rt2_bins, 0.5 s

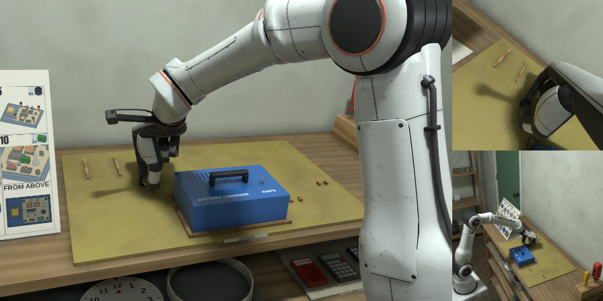R 692 43 833, 0 0 -100, 98 -19 0, 5, tips 25 47 154, 25 84 156, 9 62 95, -14 58 84, -30 58 76. Base. Camera -108 389 1310, 75 -52 -41, -53 -84 9

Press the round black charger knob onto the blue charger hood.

0 127 127 162 128 128 128 255 128 128 128 128 128 128 128 129 125 128 130 125 127 129 126 128 128 128
